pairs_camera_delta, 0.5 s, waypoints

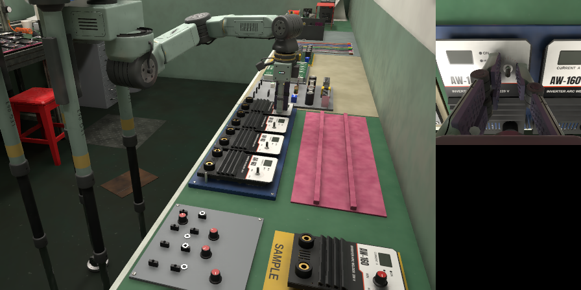R 201 -125 1160, 0 89 45, -28 43 -86, 19. Base. Camera 1264, 0 -89 -45

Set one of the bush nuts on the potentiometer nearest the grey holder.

position x=-5 y=-18 z=-20 rotation rx=+0.1 ry=-0.1 rz=-0.5 grip=+5 | base forward=+0 left=+0 turn_left=+0.0
